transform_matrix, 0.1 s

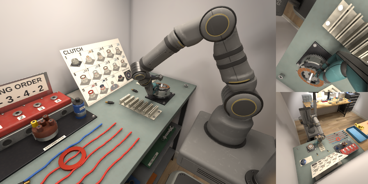R 411 -92 83, -10 -98 -19, 8 18 -98, 0, tips 13 35 104, 14 46 105, 5 38 53. Base. Camera 121 536 452, 48 -72 -51, -82 -57 3
matrix: -0.992 0.083 -0.096 0.411 0.109 0.180 -0.978 -0.092 -0.064 -0.980 -0.187 0.083; gripper: 0.000; thumb: 0.013 0.035 0.104; index: 0.014 0.046 0.105; middle: 0.005 0.038 0.053
base: 0.000 0.000 0.000

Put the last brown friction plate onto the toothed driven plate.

matrix: -0.992 0.086 -0.095 0.411 0.109 0.166 -0.980 -0.091 -0.069 -0.982 -0.174 0.078; thumb: 0.014 0.042 0.102; index: 0.015 0.039 0.103
